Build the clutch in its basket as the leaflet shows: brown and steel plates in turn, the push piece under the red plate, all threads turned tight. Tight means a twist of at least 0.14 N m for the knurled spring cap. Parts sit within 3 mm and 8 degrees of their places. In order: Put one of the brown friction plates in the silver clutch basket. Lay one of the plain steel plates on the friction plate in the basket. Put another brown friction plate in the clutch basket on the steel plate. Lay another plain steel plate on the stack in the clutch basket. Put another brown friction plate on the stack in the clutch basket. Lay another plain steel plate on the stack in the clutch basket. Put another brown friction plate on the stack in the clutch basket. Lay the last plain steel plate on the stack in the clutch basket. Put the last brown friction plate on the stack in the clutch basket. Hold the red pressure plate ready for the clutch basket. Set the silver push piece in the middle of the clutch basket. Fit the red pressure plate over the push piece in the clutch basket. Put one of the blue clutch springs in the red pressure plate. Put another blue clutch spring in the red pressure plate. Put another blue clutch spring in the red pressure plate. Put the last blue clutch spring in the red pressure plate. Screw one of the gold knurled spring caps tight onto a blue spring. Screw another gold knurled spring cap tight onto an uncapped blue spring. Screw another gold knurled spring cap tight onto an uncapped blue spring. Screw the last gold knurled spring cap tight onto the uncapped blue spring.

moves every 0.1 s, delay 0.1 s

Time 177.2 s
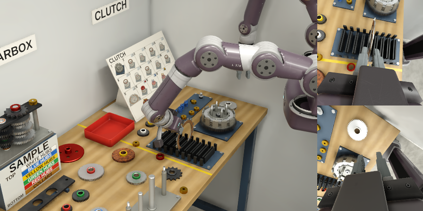C529 R593710686501600500599499513030e610587668 L518721597537571560584501446016e539626556

L505505505
hold
hold
L501499499500499500484
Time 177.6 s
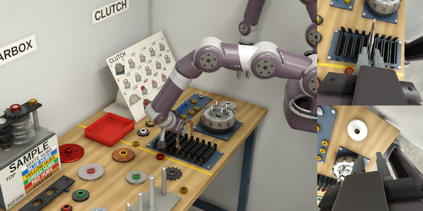C529 R593710686501600500599499513030e610587669 L520724600537571560584501446016e539628558

hold
hold
hold
hold
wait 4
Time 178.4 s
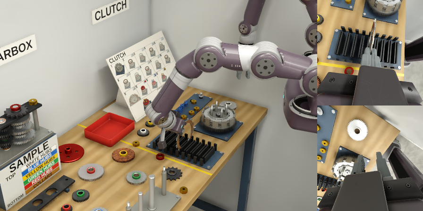C529 R593710686501600500599499513030e610587668 L520724600536571560585501447003e539627558

hold
L502488500
L503476502500500501500
L507466505501500504500
L512463509503500508500
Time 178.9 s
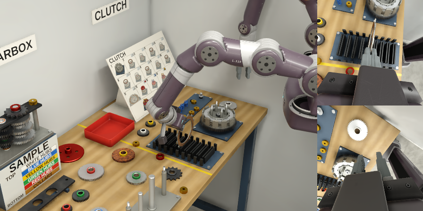C529 R593710686501600500599499513030e610587668 L520718600535572560585502447003e540623558

L516466514506499513500
L520473518508499516500
L522480519508499518500
L523487518507499518500
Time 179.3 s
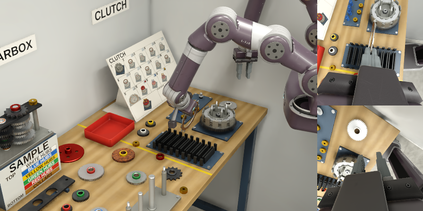C529 R593710686501600500599499513030e610587669 L527706607520572567583524450003e546605560

L522493517507499518500
L522496517508498518500
L522498516508498518500
L521500516508498519500
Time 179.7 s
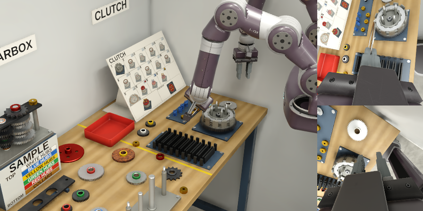C529 R593710686501600500599499513030e610587669 L537703614500568574575549455003e553598565

L521501516507499519500
L520502515507499519500
L520504515508498519500
L521506515508498519500
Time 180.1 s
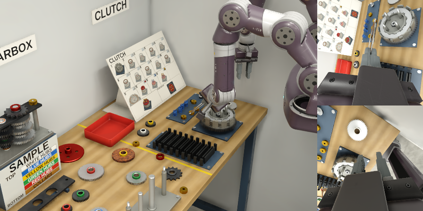C529 R593710686501600500599499513030e610587669 L545704621482557580559571462003e558601572

L522507515507498519500e510532533
L522507516507498518500e513536537
Re499500501 L522509517508498518500
L523510518508499519500
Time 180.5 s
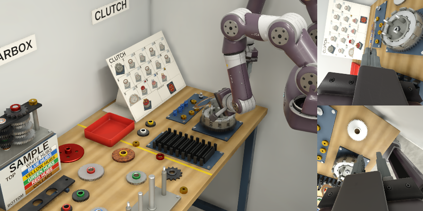C529 R593710686501600500599499513030e610587668 L554708629466542584539588471003e563614586

L524512519507499519500
L526516519507498518500
L524521518507499515500
L520525515505499511500
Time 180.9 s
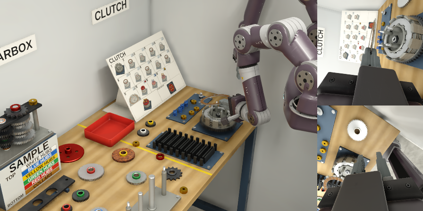C529 R593710686501600500599499513030e610587669 L564714637456523587514597481003e577633602

L512526508503500506500
L505523502
L500514499
L500505498
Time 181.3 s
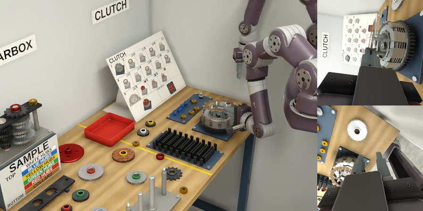C529 R593710686501600500599499513030e610587669 L568724641454516587506599485003e586649607

hold
hold
L501505499501499500500
L501510498502499500500
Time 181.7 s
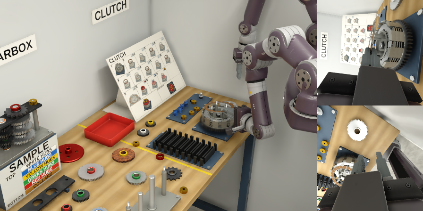C529 R593710686501600500599499513030e610587669 L568725640454517587507599485003e586650607

L501510498
L501507498500500500510
L501503499500500500500
hold
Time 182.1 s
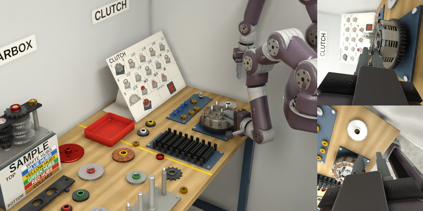C529 R593710686501600500599499513030e610587669 L568729640453516587507599486013e587654606

L501499499
L501499498
L503499493
L506499489
L507498486
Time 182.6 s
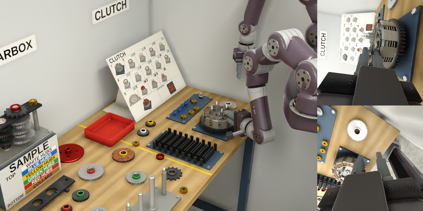C529 R593710686501600500599499513030e610587669 L568729639453515587507599486013e588655606

L507497487
L505498491
hold
hold
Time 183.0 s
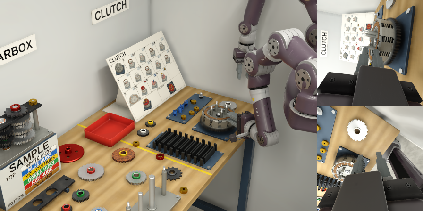C529 R593710686501600500599499513030e610587669 L571728635453515587507599486013e588656605

L500499499
hold
hold
L500499498
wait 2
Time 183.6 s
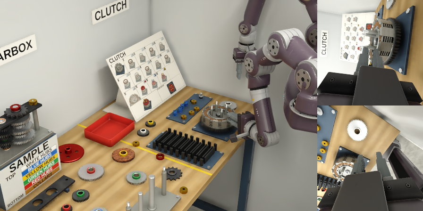C529 R593710686501600500599499513030e610587669 L571728635453515587507599486013e588656605

hold
L494490494499497496500
L486481489497494492500
L478480485496491489500
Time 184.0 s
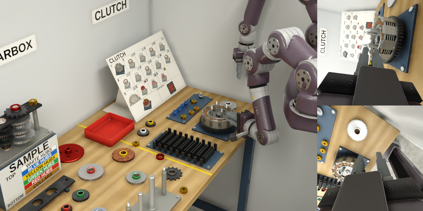C529 R593710686501600500599499513030e610587669 L569726633452518586511598485013e587654605

L472486482496489487500
L471491480497488486500
L471495480497488486532
L473497482497488486500
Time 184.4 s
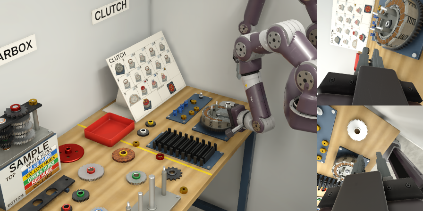C529 R593710686501600500599499513030e610587669 L558721626444533576532593483013e578640602

L475498482497488486500
L477499482497488486500
L477499483497488486500
L478500484497487486500
